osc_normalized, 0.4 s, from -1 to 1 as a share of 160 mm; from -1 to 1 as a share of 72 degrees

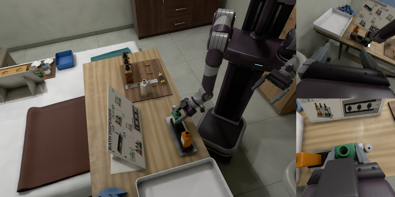R 548 -221 104, 54 -49 -68, -68 -73 0, 56. L 371 139 324, 75 -37 -55, -44 -90 0, 94. Base. Camera 1158 57 1062, -52 -39 -76, -54 84 -7

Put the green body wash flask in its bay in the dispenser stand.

[-0.002, -0.001, 0.000, 0.000, 0.000, 0.000, -0.51, 0.000, 0.000, 0.000, 0.000, 0.000, 0.000, -1.00, 0.000, 0.000, 0.000]
